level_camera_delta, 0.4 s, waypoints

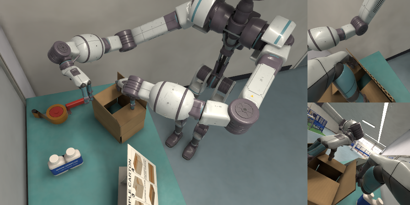R -221 874 665, 25 90 -34, 59 -43 -69, 0, tips 19 61 145, 34 58 154, 3 62 154. L -42 935 738, -1 100 2, 49 2 -87, 119, tips 22 10 152, 30 -130 153, 7 -129 154. Base. Camera 1137, 9 79 61, 99 -11 0

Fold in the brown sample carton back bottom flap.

R544507546499521498500t497489504i503507501m500504502 L499503500500500500498t498498500i500500501m499501501 B500500500
